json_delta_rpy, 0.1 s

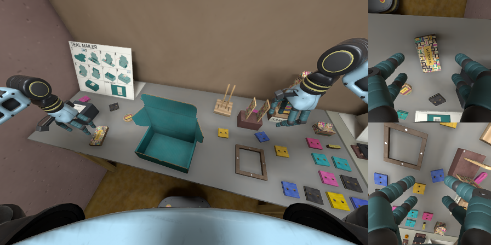R 408 -361 1044, 0 0 -100, 100 4 0, 42, tips 19 -29 131, 19 29 131, -19 28 131, -19 -29 131. L 427 459 947, 0 0 -100, 20 98 0, 75, tips 19 45 131, 19 -45 131, -19 -46 131, -19 46 131. Base. Head 0 54. Camera 127 -2 1406, 58 0 -81, 0 -100 0

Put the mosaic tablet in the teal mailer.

{"right": {"grip": 0.38}, "base": {"forward": 12.6, "left": -15.5, "turn_left": 1.1}}
